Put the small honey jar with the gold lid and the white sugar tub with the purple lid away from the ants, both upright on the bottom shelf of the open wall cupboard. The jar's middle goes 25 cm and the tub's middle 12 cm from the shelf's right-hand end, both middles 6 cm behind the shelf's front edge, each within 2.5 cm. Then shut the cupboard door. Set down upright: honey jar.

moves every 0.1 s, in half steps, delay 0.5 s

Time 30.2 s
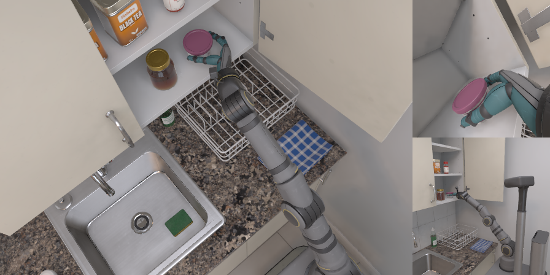C565 R476718417419515557559504581080t513493604i518585605m504586606e537759318

R557494456509506501500
R568498442513512502500
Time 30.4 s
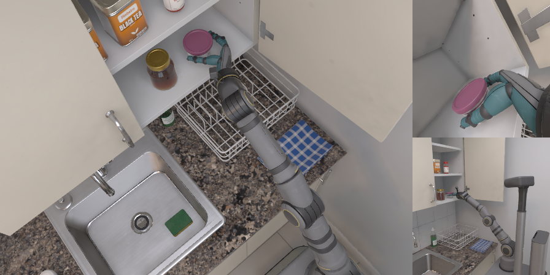C565 R476718417419515557559504581081t513492604i518587605m504586606e537759318

R571500432520520502500
R565504432524526502500
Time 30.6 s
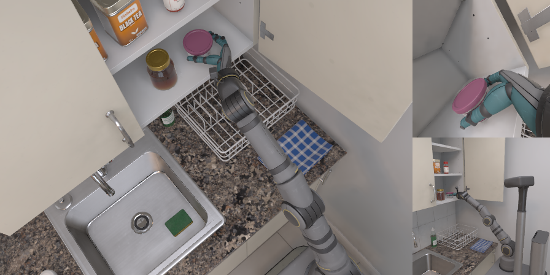C565 R476718417419515557559504581081t513492604i518586605m504586606e538759318

R556506436530530500500
R546510439534530501500
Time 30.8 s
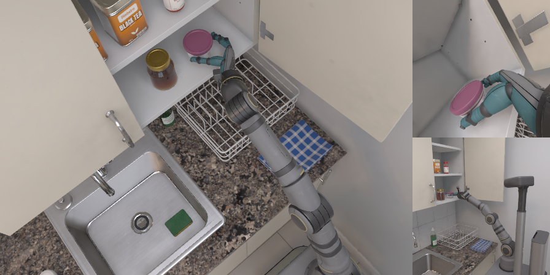C565 R479718415420514558559504581081t513492604i518585605m504586606e542754314

R549516440539524501500
R554528438542518500500
